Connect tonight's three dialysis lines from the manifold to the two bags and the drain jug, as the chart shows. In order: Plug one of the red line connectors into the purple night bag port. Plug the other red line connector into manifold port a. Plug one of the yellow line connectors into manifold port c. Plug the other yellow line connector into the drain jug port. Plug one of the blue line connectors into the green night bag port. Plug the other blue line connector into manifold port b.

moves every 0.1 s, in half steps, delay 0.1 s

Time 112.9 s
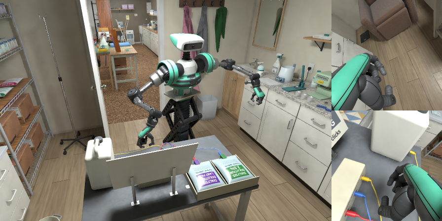C528 R470698506521594472403518485014t517527606i517568608m506544574r490540566l478539559e442650597 L689686635492599515456483588014t518474606i517432608m506457575r490460566l478461559e653628728

hold
R500500500
hold
hold
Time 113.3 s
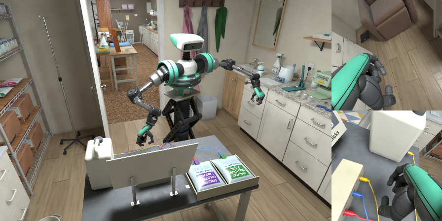C528 R469697507521594473403518485014t517527606i517568608m506544574r490540566l478539559e442650598 L689686634492599515456483588014t518474606i517432608m506457575r490460566l478461559e653628728

hold
hold
hold
hold
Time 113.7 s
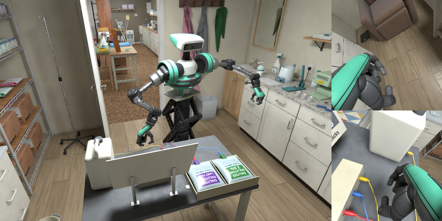C528 R469697507521594473403518485014t517527606i517568608m506544574r490540566l478539559e442650598 L689686634492599515456483588014t518474606i517432608m506457575r490460566l478461559e653628728

hold
hold
hold
hold
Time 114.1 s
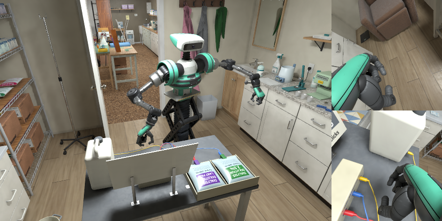C528 R469697507521594473403518485014t517527606i517568608m506544574r490540566l478539559e442650598 L689686634492599515456483588014t518474606i517432608m506457575r490460566l478461559e653628728

done
